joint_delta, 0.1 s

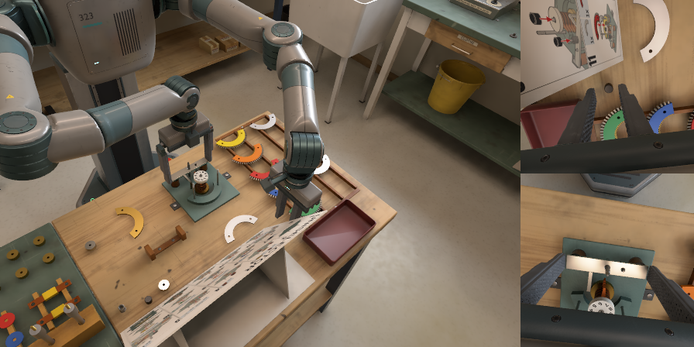R joints 91 17 -100 117 -94 81 -80, 469 1 50, 0 0 -100, 0 100 0, 128. L joints 90 11 -99 52 -84 82 -49, 776 98 55, 0 0 -100, -100 -1 0, 35. Torso joints 650. Base. Camera 1067 -339 821, -44 48 -76, 66 75 9

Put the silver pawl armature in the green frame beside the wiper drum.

R501501501501502501500500 B500500500
